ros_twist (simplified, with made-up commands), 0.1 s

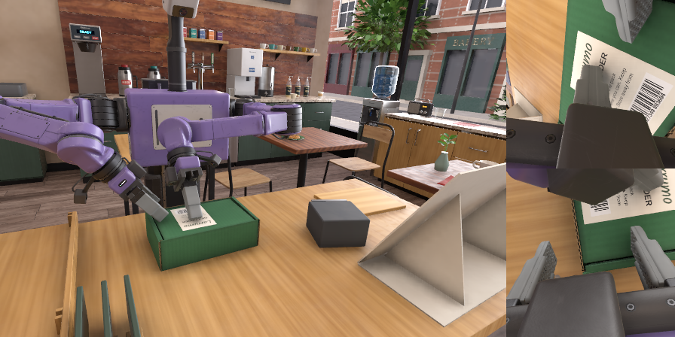R 463 -140 83, 2 65 -76, 100 5 7, 84. L 530 -65 85, 66 4 -75, -75 -4 -66, 0. Base. Camera 1132 -217 401, -85 41 -31, 42 91 5

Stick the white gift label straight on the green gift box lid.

right_twist: {linear: {x: 0.000, y: 0.000, z: 0.000}, angular: {x: 0.00, y: 0.00, z: 0.00}}
right_gripper: {position: 0.084}
left_twist: {linear: {x: -0.134, y: -0.009, z: -0.004}, angular: {x: 0.00, y: 0.00, z: 0.00}}
left_gripper: {position: 0.000}
cmd_vel: {linear: {x: 0.000, y: 0.000}, angular: {z: 0.00}}
